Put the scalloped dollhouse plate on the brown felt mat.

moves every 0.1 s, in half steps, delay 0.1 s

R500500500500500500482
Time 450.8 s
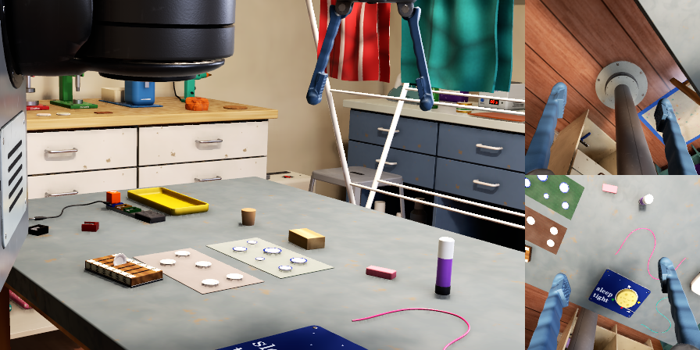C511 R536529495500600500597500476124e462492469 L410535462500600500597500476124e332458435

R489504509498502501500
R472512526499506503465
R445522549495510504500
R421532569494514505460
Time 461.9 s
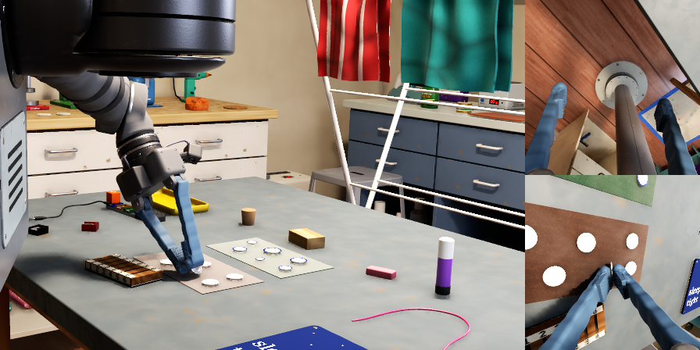C511 R480591520545584469568445452001e443508462 L410535462500600500597500476124e332458435

hold
R500502500501500502510
R500502500501500502503
R500500500
R495500502500500500500
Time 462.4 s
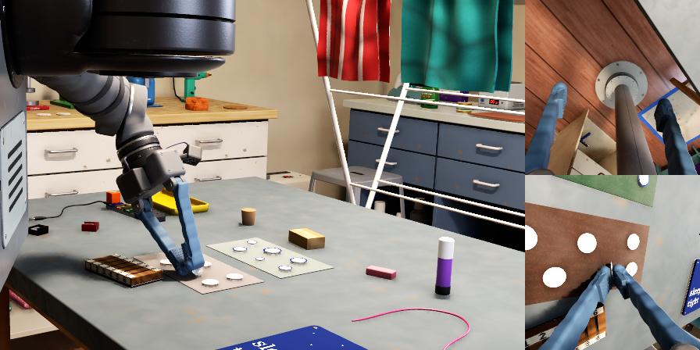C511 R480591520545584469569446452001e443508462 L410535462500600500597500476124e332458435

R490498507
R485498511
R482496513
R476484515
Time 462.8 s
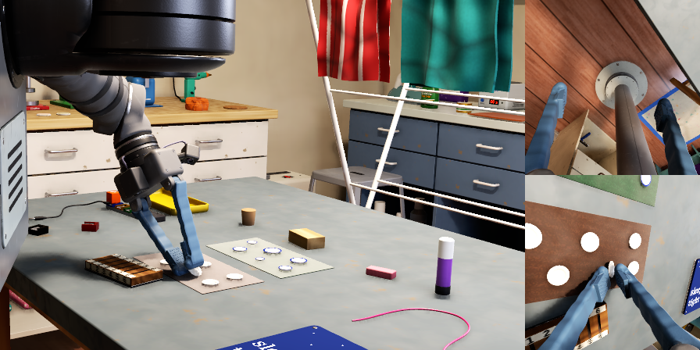C511 R478591521545584469569446452008e444509462 L410535462500600500597500476124e332458435

R475468518501500502540
R473442519505500506540
R473420519508500512540e480432496
R474402516508500512540e476418491
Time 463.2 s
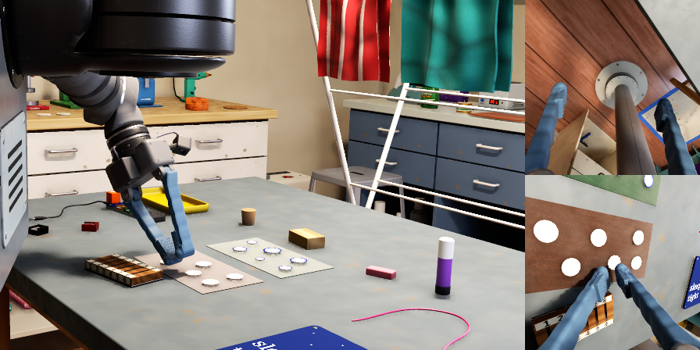C511 R475587524544585470569447451017e446508463 L410535462500600500597500476124e332458435

R480398514507500510540
R486410508504500505540
R490430507501500502540
R495458502500500500540
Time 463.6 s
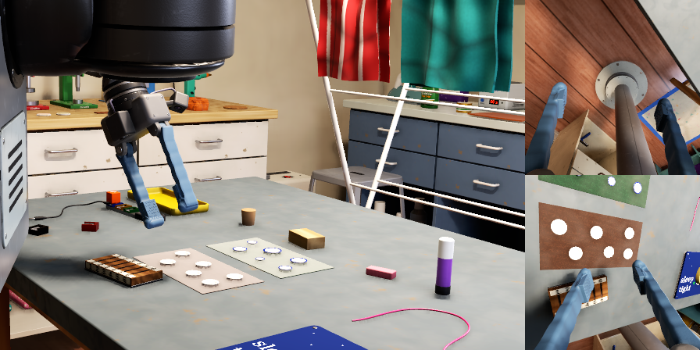C511 R471571526539588474572453449069e442495462 L410535462500600500597500476124e332458435

R499480503498500501535
hold
R500498500
hold
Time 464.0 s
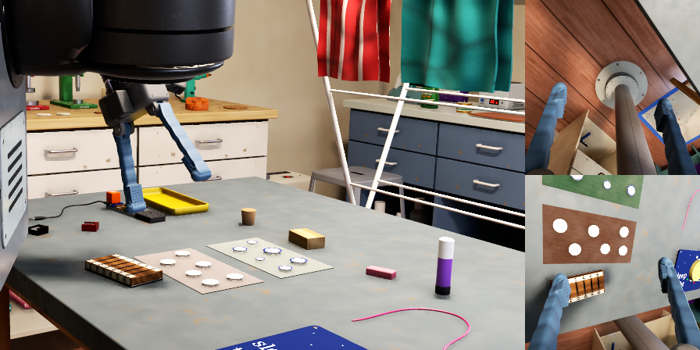C511 R470566526539588473572453450124e443493462 L410535462500600500597500476124e332458435

hold
hold
hold
hold
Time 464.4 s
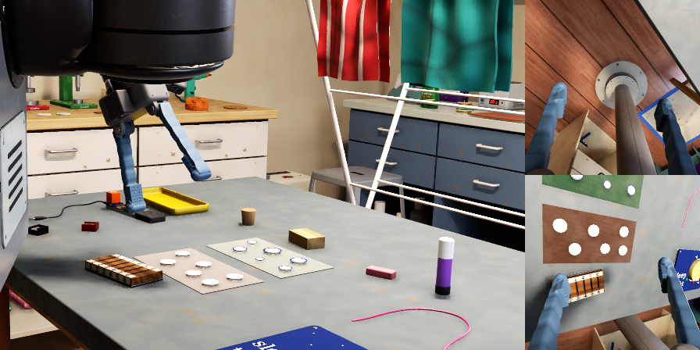C511 R470566526539588473572453450124e443493462 L410535462500600500597500476124e332458435

hold
hold
hold
hold
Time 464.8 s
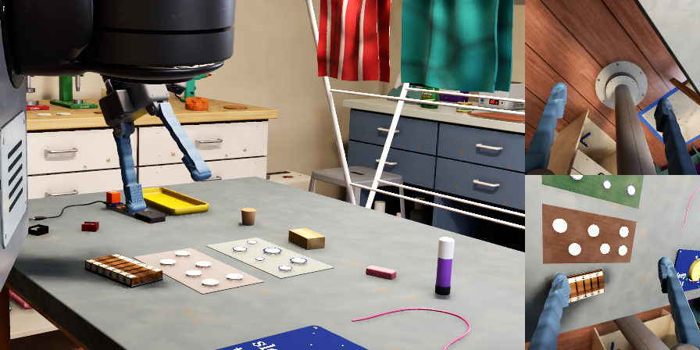C511 R470566526539588473572453450124e443493462 L410535462500600500597500476124e332458435

done
